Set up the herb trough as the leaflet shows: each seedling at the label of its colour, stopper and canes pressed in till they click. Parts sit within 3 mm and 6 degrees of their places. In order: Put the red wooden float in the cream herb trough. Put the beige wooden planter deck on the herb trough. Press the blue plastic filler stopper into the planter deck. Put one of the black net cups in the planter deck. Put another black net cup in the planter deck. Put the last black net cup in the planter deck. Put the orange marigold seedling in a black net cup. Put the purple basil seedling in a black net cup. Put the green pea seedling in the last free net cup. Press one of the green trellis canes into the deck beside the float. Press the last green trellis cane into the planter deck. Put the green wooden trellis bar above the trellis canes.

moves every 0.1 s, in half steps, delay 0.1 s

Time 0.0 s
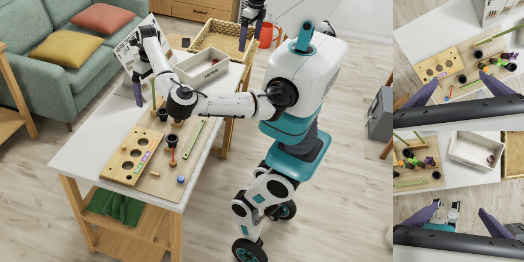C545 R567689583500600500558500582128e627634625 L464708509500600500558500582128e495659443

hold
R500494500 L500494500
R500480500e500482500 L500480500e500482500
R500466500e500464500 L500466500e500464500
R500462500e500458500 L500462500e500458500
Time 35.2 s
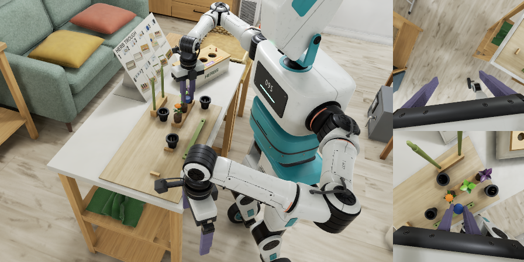C545 R500730539500600499586500551028e541664605 L507700362500600500468500595128e578650348

R505498607e596508528
R505500607e593510520
R506500606e584510512
R506500606e575508507
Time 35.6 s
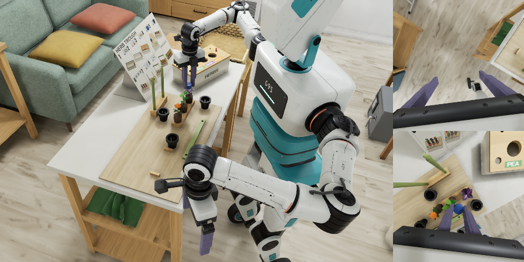C545 R501730562500600499586500551028e561665611 L507700362500600500468500595128e578651348

R506500606
R506500606
R506500606
R506500606e535506497
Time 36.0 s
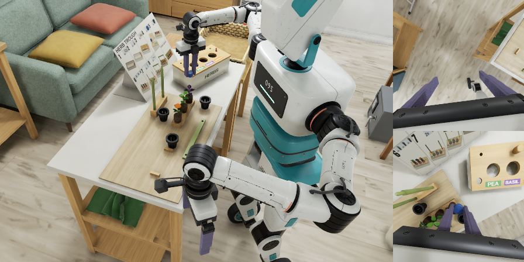C545 R502729585500600499586500551028e574666611 L507700362500600500468500595128e578650348

R504510599
R504522585
R503538559
R503546532
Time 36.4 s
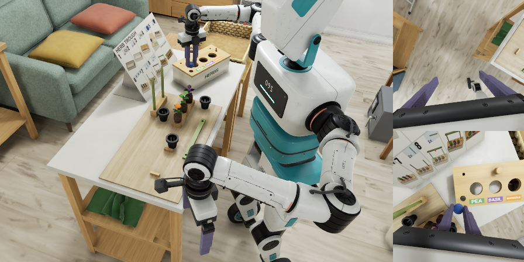C545 R503734606501600499586500551028e578666610 L507700363500600500468500595128e578650348

R499532513
R500512503
hold
hold
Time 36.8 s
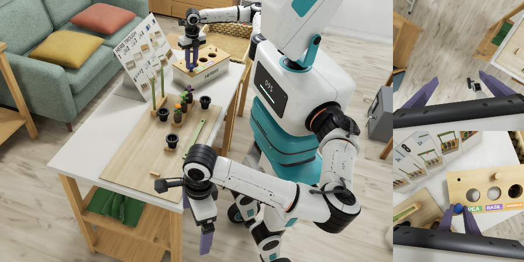C545 R503738608500600500586500551028e578666610 L507700362500600500468500595128e578650348

hold
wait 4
R499506499
R500512497
R500516500e500506500
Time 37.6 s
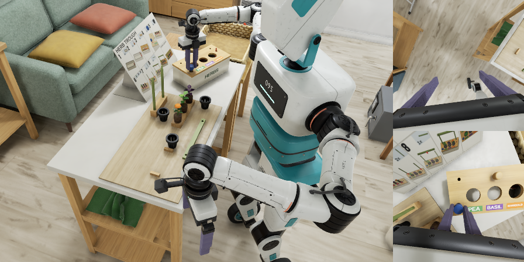C545 R503740607500600500586500551028e578666610 L507700362500600500468500595128e578650348

R500514500e503506500
R500514500e500504500
R501514501e500500500
Re503502500
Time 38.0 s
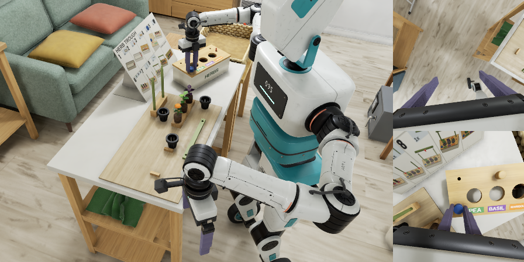C545 R504743608500600500586500551028e578667610 L507700362500600500468500595128e578651349

R500502500
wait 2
R500510500
R500520500
R500526500
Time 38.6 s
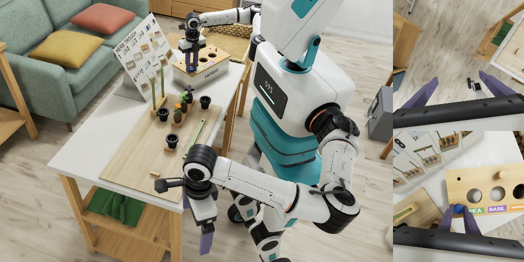C545 R503743608500600500586500551028e578667610 L507700362500600500468500595128e578651349

R500530500
hold
hold
R500516500
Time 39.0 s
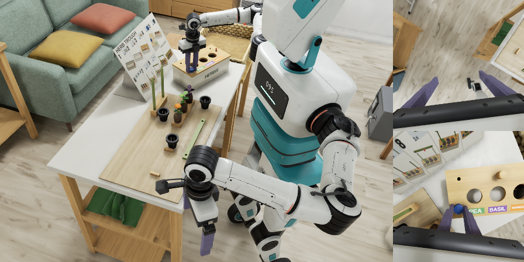C545 R503743608499600500586500551028e578667610 L507700362500600500468500595128e578651349

R500502500
R500494500
R500488500
hold
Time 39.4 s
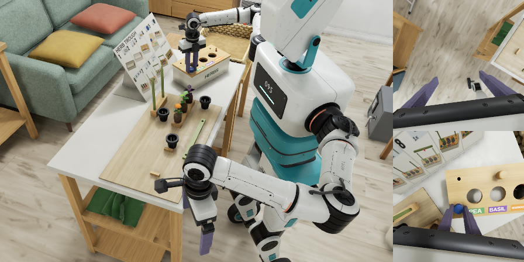C545 R503743608500600499586500551028e578666610 L507700363500600500468500595128e578651349

R500494500
hold
hold
R500504500
R500510500503500500518
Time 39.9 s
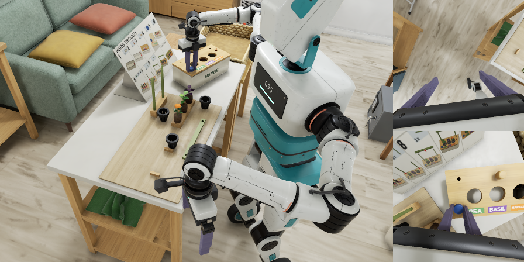C545 R503742608500600499586501551028e578666610 L507700363500600500468500595128e578651349

hold
hold
hold
hold
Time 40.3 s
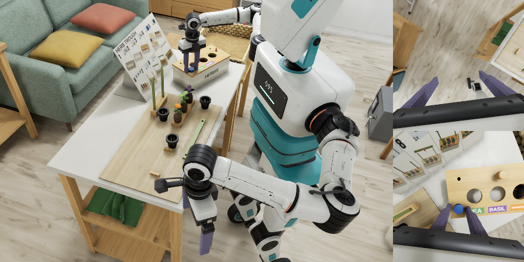C545 R503743608500600500586500551046e578666610 L507700362500600500468500595128e578651349

hold
R500476500
R500452497e501506499
R498440487
R495444473
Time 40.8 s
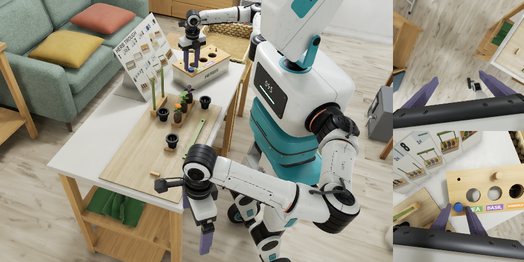C545 R503734607500600500586500551046e578667610 L507699363500600500468500595128e578650348

R494460454499500499500
R490480437
R489512433
R490538437e475504501
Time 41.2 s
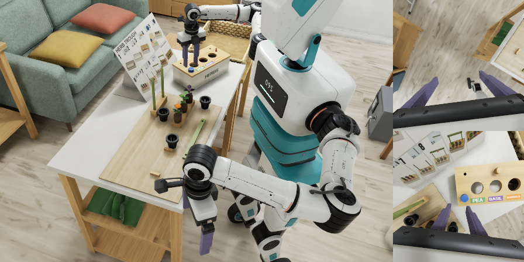C545 R501729596500600500586500551046e575665611 L507700362500600500468500595128e578650348

R492546447
R492538458
R496522478
hold
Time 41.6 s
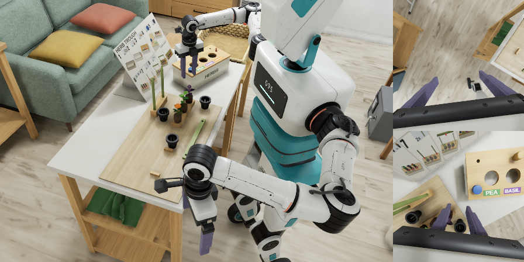C545 R500738585500600500586500551046e570666611 L507700362500600500468500595128e578650348

hold
hold
hold
B498500499
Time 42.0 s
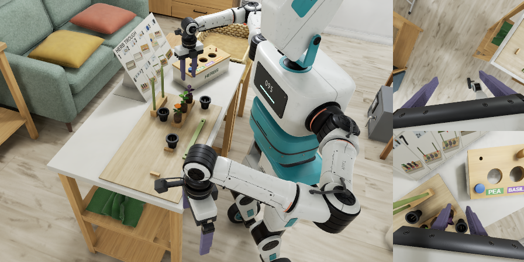C545 R500738586500600500586500551046e570666611 L507700362500600500468500595128e578650348

B490500491
B476501478
B463501468
R507498504 L504496504 B460501466
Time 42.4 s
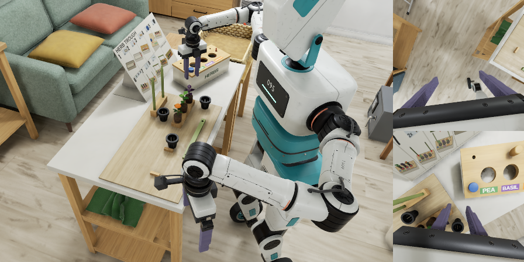C545 R510738591501600500588499547046e587666615 L508700368500600500472500596128e580650353

B469501473
R497500497 B485500486
R491502495 L494506495
hold
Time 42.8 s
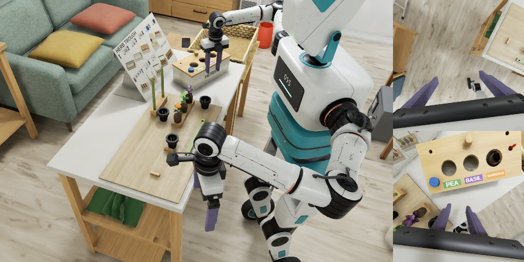C545 R530738601500600500591501541046e602666618 L512699378500600500479500598128e581650356

L500500500
hold
hold
R500500500
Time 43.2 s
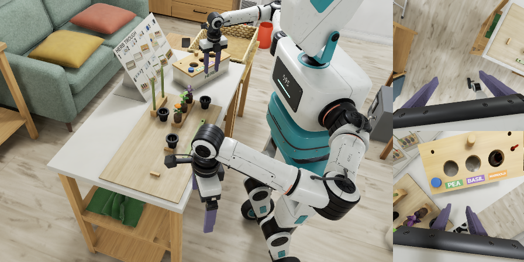C545 R528738600500600500591500541046e601666618 L511700378500600500478500598128e581650356

hold
hold
R487496469
R473490437500498500528
R464488418
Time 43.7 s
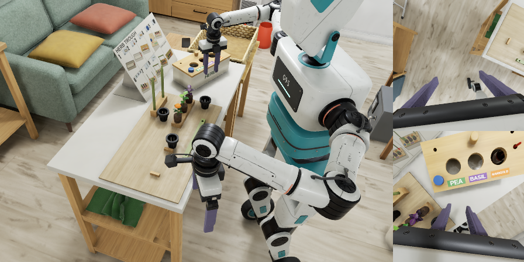C545 R526737594500600500591500542046e597665619 L512700378500600500478500598128e581650356

R461486410500498500500
R459486406500496500500
R459486406
R459486406499496501500
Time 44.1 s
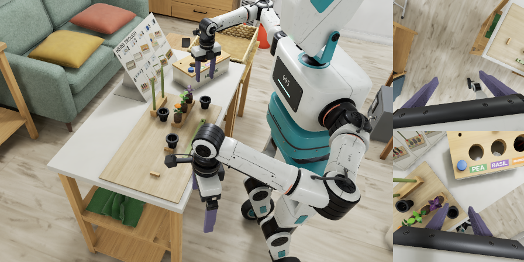C545 R516734571500600501590499544074e578665617 L511700378500600500478500598128e581650356

R459488406
R459494406497498500500
R459498406499498499500e405492459 Le500500500
R459500406500496500500
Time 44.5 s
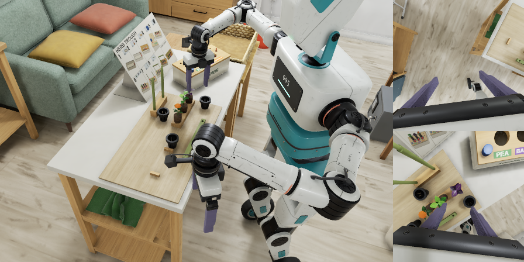C545 R508733553501600500589499545074e557664610 L512700378500600500478500598128e581650356

R459498406
R459504406499496501500
R459506406
R459508406499498501500
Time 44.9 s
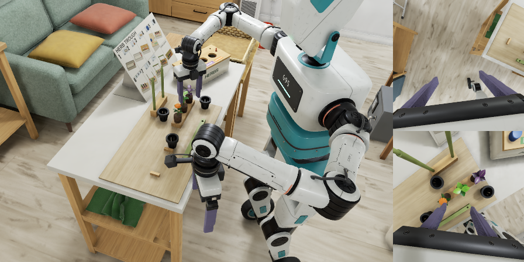C545 R499733533501600500588499548074e538663597 L512700378500600500478500598128e581650356

R459514408499498501500
R462530414499496501500
R465546419e453514430
R465554422499498501500e459518427
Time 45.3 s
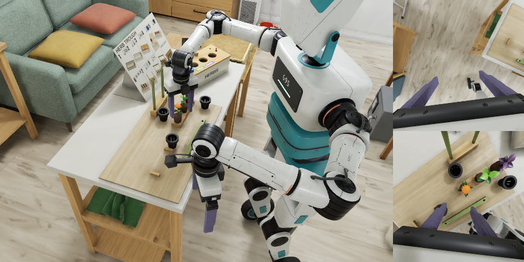C545 R492740513501600500587499549074e525665580 L512700378500600500478500598128e581650356

R464554424499498501500e464522427
R472548433499498501500
R478538450499498501500
R486520474
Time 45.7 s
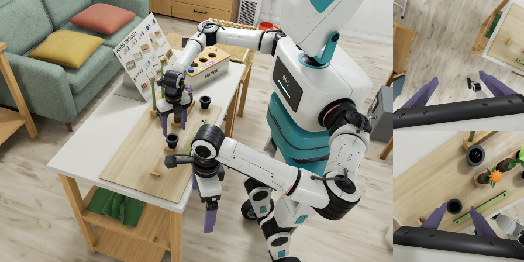C545 R485750499501600500586499550074e518670565 L511700378500600500478500598128e581650356

hold
R499500501
hold
hold
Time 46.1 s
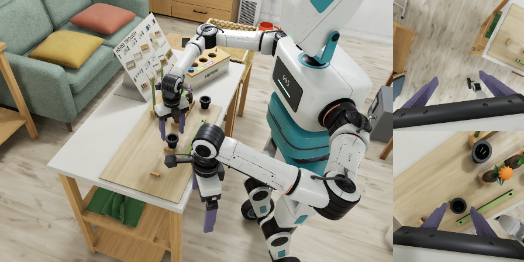C545 R485751498500600500586500551074e518671564 L512700378500600500478500598128e581650356

hold
R500512500
R500524500
R500528500
R499524499
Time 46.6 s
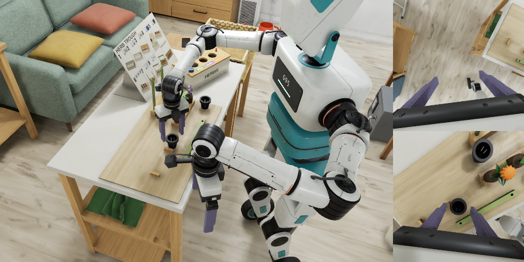C545 R485754498501600500586500551074e518672564 L512700378500600500478500598128e581650356

R500514500
hold
hold
R500500500501500501460
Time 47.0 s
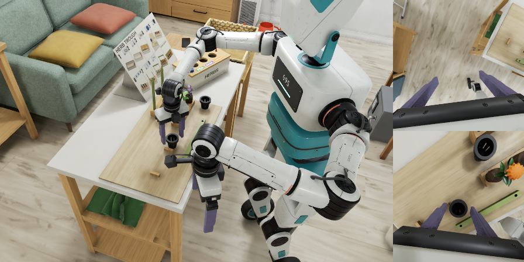C545 R485756498500600500586500551074e518673564 L512700378500600500478500598128e581650356

R500500500501500501460
R500500500500498500460
R500500500500498500460
R500500500500500500460
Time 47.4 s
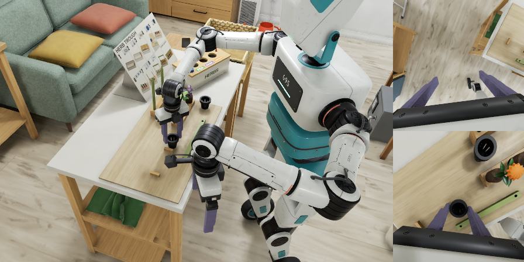C545 R485756498500600500586500551055e518673563 L512700378500600500478500598128e581650356

R500500500500500500490
R500500500500500500490
R500500500500500500490
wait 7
R497500500
hold
hold
hold
